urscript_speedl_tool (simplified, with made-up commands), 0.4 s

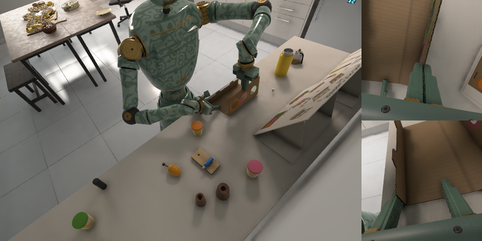R 84 745 683, 67 52 53, 61 1 -79, 58. L 230 642 675, 8 99 -10, 61 -12 -78, 1. Base. Camera 762, -11 78 61, 99 14 0

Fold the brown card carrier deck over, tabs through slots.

right: speedl(in_tool([0.000, 0.000, 0.000, 0.00, 0.00, 0.00]), a=5)
right: rq_move(122)
left: speedl(in_tool([0.004, -0.191, -0.046, -0.50, 0.01, -0.03]), a=5)
left: rq_move(216)
set_base([0.000, 0.000, 0.000])
